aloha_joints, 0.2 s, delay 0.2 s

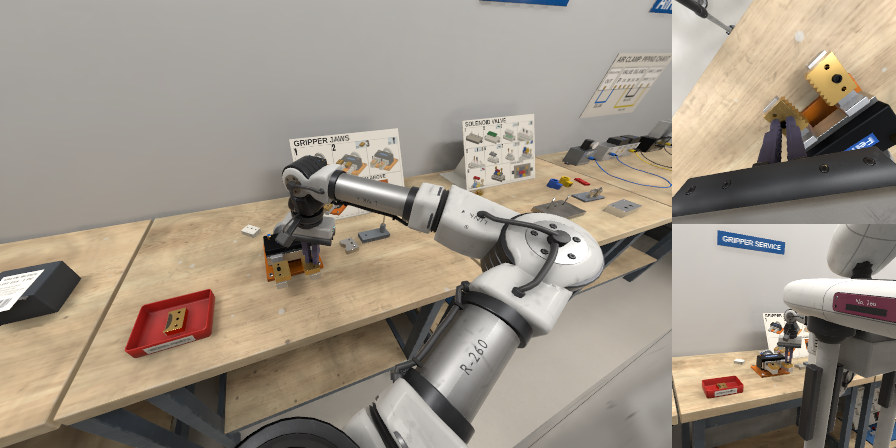R joints 80 109 -80 117 -69 89 74, 635 -130 970, 1 0 -100, 59 81 0, 9. Torso joints 580. Base. Camera 250 -34 1385, 73 -31 -61, -39 -92 0
[1.401, 1.904, -1.402, 2.045, -1.204, 1.560, 1.296, 0.08, 0.580, 0.000, 0.000, 0.000]

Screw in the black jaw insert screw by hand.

[1.402, 1.915, -1.409, 2.041, -1.189, 1.554, 2.116, 0.00, 0.580, 0.000, 0.000, 0.000]
